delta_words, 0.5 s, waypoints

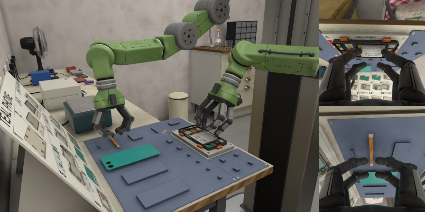R -152 325 678, 11 98 -18, 87 0 50, 14, tips 18 -15 130, 18 15 130, -18 15 131, -18 -15 131. L 140 310 688, -48 84 -27, 49 0 -87, 43, tips 18 29 146, 18 -30 147, -18 -20 145, -18 21 144. Base. Camera 359, -1 32 95, 100 4 0

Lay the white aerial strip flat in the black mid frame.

R right 0t500501500i500500500m500500500r500500500 L down 1 away 1 tipnear 2 tipleft 4 close 15t500494499i500511498m500500500r500500500 B500500500
